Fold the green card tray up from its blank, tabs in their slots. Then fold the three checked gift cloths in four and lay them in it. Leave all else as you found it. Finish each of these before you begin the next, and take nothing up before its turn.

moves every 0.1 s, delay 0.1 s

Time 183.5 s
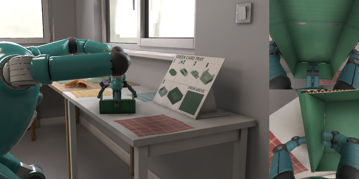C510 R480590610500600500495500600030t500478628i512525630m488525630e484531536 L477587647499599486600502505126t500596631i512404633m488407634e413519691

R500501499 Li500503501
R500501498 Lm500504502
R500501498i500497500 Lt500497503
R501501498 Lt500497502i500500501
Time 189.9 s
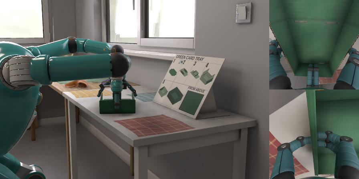C510 R480592608500600500495500600005t500490627i512511629m488512628e485533534 L477584646499599486600502505126t500596631i512406634m488406634e413518691

L502480501i500492495
L502480501t500504496m500494496
L502480501
L502481501
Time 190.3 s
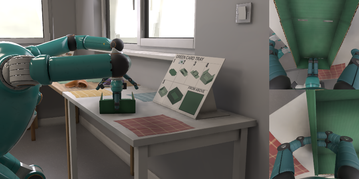C510 R480592608500600500495500600005t500490627i512511629m488512628e485533534 L478576646499599486600502505126t500602626i512399629m488399630e412514690

L502484501
L501488500
L501493500
hold
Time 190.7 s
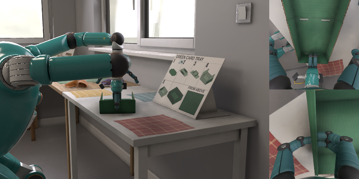C510 R480592608500600500495500600005t500490627i512511629m488512628e485533534 L478568647499599486600502505126t500603625i512398629m488398629e412512690

hold
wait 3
L502502501
hold
L501501501
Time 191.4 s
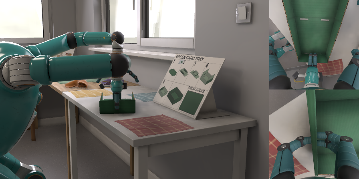C510 R480592608500600500495500600005t500490627i512511629m488512628e485533534 L478568647499599486600502505126t500603625i512398629m488398629e412512689

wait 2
Lt500498502i500501501m500501501
Lt500492507i500507506m500508506
Lt500483514i500518513m500518513
Lt500477517i500524516m500524516
Lt500479514i500522513m500521513
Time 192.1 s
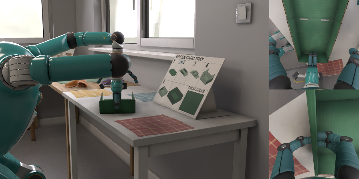C510 R480592608500600500495500600005t500490627i512511629m488512628e485533534 L478568647499599486600502505126t500596632i512404634m488404634e412512689

Lm500514507
hold
hold
hold
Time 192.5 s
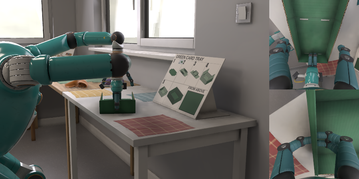C510 R480592608500600500495500600005t500490627i512511629m488512628e485533534 L478568647499599486600502505126t500576645i512425646m488425646e412512689

L507501500t500492500i500509500m500508500
L514501499t500488500i500513500m500512500
L518501497m500512500
L519501496499500500500t500491499i500510499m500511499
